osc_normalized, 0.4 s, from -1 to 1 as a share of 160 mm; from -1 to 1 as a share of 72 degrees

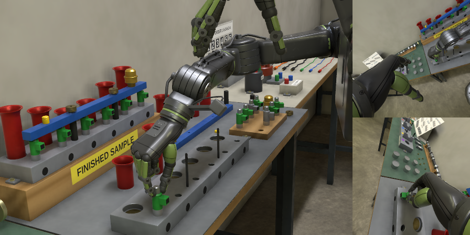R 455 279 96, 1 3 -100, 62 78 3, 1, tips 14 36 124, 16 59 125, 7 45 63, -10 43 56, -22 42 51. L 278 382 397, 0 0 -100, -100 0 0, 96, tips 15 12 123, 21 -106 124, 4 -106 125, -13 -107 122, -28 -104 102. Base. Camera 197 1100 519, 24 -92 -30, -97 -24 -4

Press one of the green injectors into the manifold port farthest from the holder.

[0.006, 0.001, 0.045, 0.000, 0.000, 0.000, 1.00, 0.000, 0.000, 0.000, 0.000, 0.000, 0.000, 0.000, -0.005, 0.016, 0.001, -0.005, 0.017, 0.003, -0.004, 0.006, 0.001, 0.003, -0.001, 0.000, 0.000, 0.000, -1.00, 0.000, 0.000, 0.000, 0.000, 0.000, 0.000, 0.000, 0.000, 0.000, 0.000, 0.000, 0.000, 0.000, 0.000, 0.000, 0.000, 0.000, 0.000]
